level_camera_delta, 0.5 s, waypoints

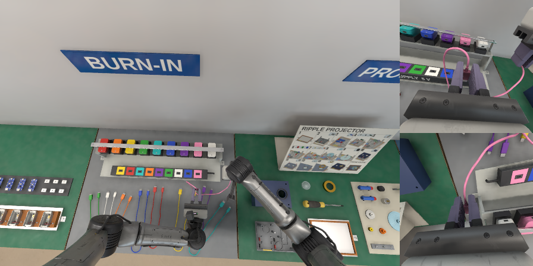R 140 787 101, 0 100 0, -100 0 5, 11. L -14 794 33, 5 6 100, 100 0 -5, 15. Base. Head 0 69. Camera 941, 0 93 36, 100 0 0

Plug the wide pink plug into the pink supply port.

R501499499500500500489 L503563563499500500485 B500500500
